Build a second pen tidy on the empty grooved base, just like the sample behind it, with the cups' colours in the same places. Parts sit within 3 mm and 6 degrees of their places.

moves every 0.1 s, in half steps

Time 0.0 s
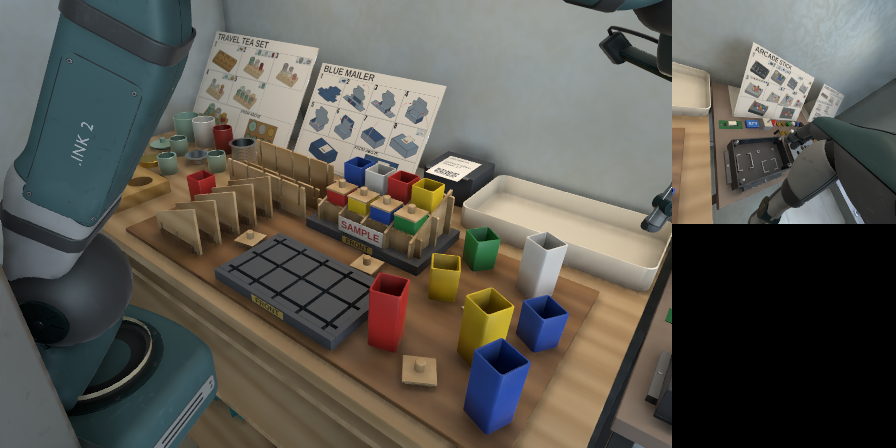C531 R590554345500600501600500500096t515488623i521606624m504606625e473493340

hold
Rm500498500
Ri498500500m500481499
Ri496500500m500456485
Ri495500500m501446462
Rm502460457
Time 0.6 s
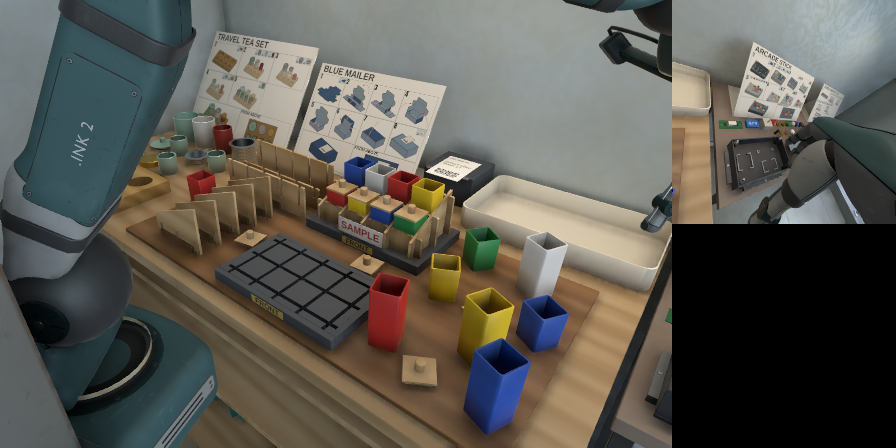C531 R590554345500600501600500500076t515488623i517605624m505552598e473493340

Ri498500500m502484470
Rm501496488
Rm500499494
Rt500501500i500499500m500500495
R488500510499496503500t500512501i500489501
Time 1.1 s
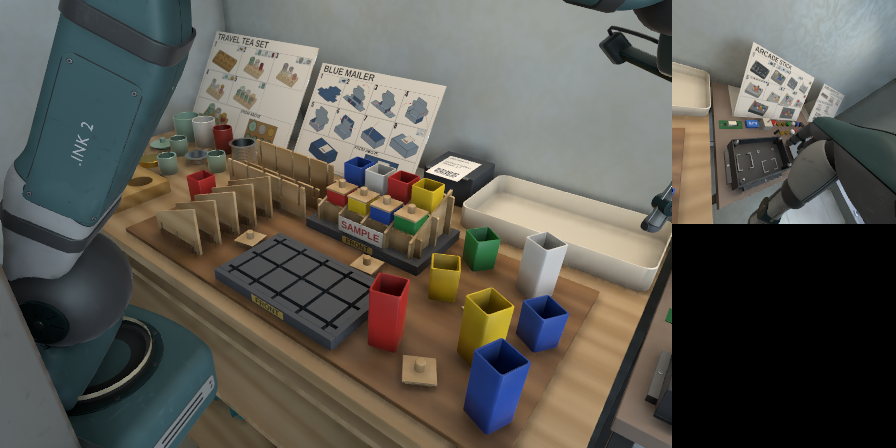C531 R590554345500600501600500500070t515489623i516604624m506544575e473493340

R469502525497492507500t500513501i500487501
R448504541496488512500t500514501i500485501
R434504553495484515500t500513500i500486500
R427508560495482518500t500513500i500487500
R425508564495480518500t500513500i500488500
